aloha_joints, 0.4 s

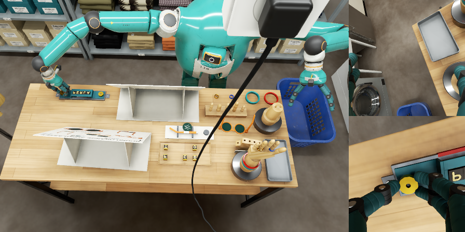R joints 76 103 -114 48 138 -69 -130, 252 -785 913, -2 1 -100, 21 98 0, 18, tips 0 -18 145, 12 18 146, -12 18 147. L joints 69 92 -22 128 -102 96 -68, 453 346 1170, 63 17 -76, -34 -82 -46, 126, tips 0 75 145, 12 -74 147, -12 -74 147. Torso joints 472. Base. Camera 960 -209 2066, -45 1 -89, -1 100 1
[1.198, 1.606, -0.392, 2.226, -1.777, 1.667, -1.188, 1.00, 0.000, 0.075, 0.145, 0.012, -0.074, 0.147, -0.012, -0.074, 0.147, 1.329, 1.796, -1.995, 0.835, 2.411, -1.196, -2.268, 0.15, 0.000, -0.018, 0.145, 0.012, 0.018, 0.146, -0.012, 0.018, 0.147, 0.472, 0.000, 0.000, 0.000]

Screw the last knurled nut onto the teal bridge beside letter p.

[1.193, 1.603, -0.396, 2.225, -1.781, 1.664, -1.188, 1.00, 0.000, 0.075, 0.145, 0.012, -0.074, 0.147, -0.012, -0.074, 0.147, 1.410, 1.813, -2.083, 0.878, 2.411, -1.162, -1.327, 0.03, 0.000, -0.010, 0.142, 0.012, 0.013, 0.145, -0.012, 0.011, 0.144, 0.473, 0.000, 0.000, 0.000]
